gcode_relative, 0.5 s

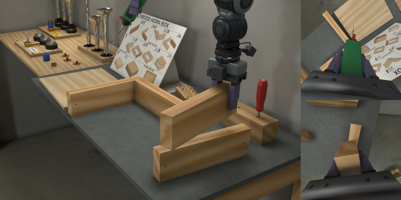R 379 -501 180, 1 0 -100, 49 -87 0, 42. L 265 -1 351, -22 9 -97, 55 83 -5, 46. Base. Camera -108 -1380 612, 27 88 -40, 95 -30 0

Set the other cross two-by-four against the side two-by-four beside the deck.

T1 G91 G1 X-80.4 Y83.7 Z-8.0 A-0.3 B0.0 C17.5 S32.3
T2 G91 G1 X-52.5 Y99.4 Z-37.3 A10.8 B17.0 C19.1 S36.4
